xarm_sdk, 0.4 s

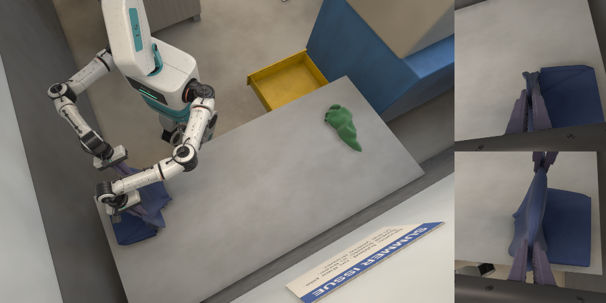R 492 93 1035, 14 36 -92, 81 -58 -10, 11. L 601 245 1033, 7 27 -96, 81 -58 -10, 9. Base. Camera 498 643 2154, -28 -19 -94, -50 87 -2
right.set_servo_cartesian([491.9, 92.8, 1035.1, -173.6, -22.1, 52.1])
right.set_gripper_position(70)
left.set_servo_cartesian([601.0, 245.1, 1032.9, -173.9, -15.0, 53.0])
left.set_gripper_position(59)
base.move(0.0, 0.0, 0.0)

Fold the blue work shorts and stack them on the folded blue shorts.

right.set_servo_cartesian([487.9, 110.7, 1035.3, -173.5, -22.0, 54.4])
right.set_gripper_position(37)
left.set_servo_cartesian([591.3, 267.4, 1032.6, -173.7, -14.8, 55.3])
left.set_gripper_position(39)
base.move(0.0, 0.0, -3.1)
